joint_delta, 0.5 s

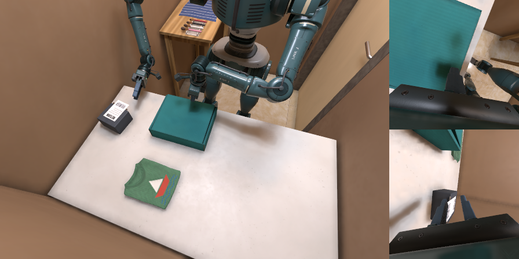R joints 40 75 -99 100 -79 -43 47, 447 -375 105, 94 21 -27, 19 35 92, 31. L joints 56 6 -84 98 53 -85 13, 346 -93 124, 7 -18 -98, -97 -25 -2, 0. Torso joints 507. Base. Camera 835 209 832, -42 -26 -87, -47 88 -4

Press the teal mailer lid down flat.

R455461518443555398609497 L512459498428538497431500 B500500500
